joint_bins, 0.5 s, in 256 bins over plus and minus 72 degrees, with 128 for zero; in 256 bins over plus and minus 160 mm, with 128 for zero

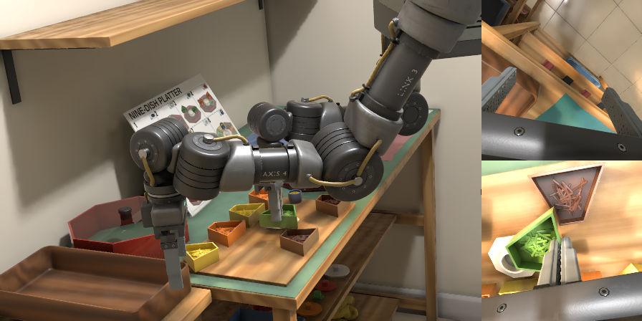R joints -4 1 -19 106 0 -102 43, 363 -155 71, 0 0 -100, 40 92 0, 2. L joints 26 -10 16 84 -44 -112 31, 545 218 156, 0 0 -100, 0 100 0, 110. Torso joints 940. Base. Camera 412 1339 695, 1 -95 -31, -99 2 -10

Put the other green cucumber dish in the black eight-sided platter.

113 124 161 141 123 130 91 0 128 128 128 128 128 128 128 255 128 128 128 128
